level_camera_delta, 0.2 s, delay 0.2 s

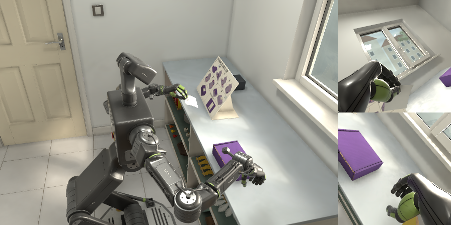R 362 994 910, -1 100 0, 80 1 60, 31, tips 15 24 124, 21 70 125, 4 70 125, -12 71 122, -27 73 109. L 107 965 1575, 81 47 -35, -43 88 17, 0, tips 16 -41 124, 22 -52 125, 4 -52 125, -12 -50 121, -27 -49 109. Base. Camera 1905, 1 56 83, 100 -1 0

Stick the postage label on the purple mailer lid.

R500500501500500500501t500500500i500501500m500500500r500500500l500500500 L500500501500500500500t501492497i499507497m500502499r499500500l500500500 B498442508
